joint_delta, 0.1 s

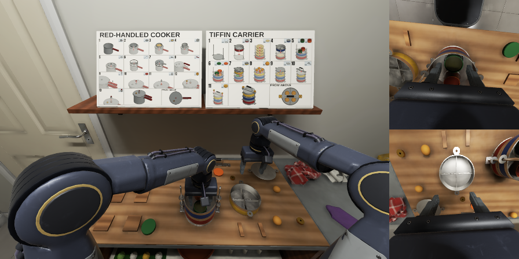R joints 2 22 10 80 -24 81 12, 492 -249 186, 0 0 -100, -1 100 0, 74. L joints -47 32 -10 96 -12 65 44, 386 -22 127, 0 0 -100, 1 100 0, 60. Torso joints 435. Base. Head 0 31. Camera 62 -1 653, 86 0 -51, 0 -100 0

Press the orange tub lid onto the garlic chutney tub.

R490568516475479470540500 L490467488481504551535500 T499 B500500500 E499501
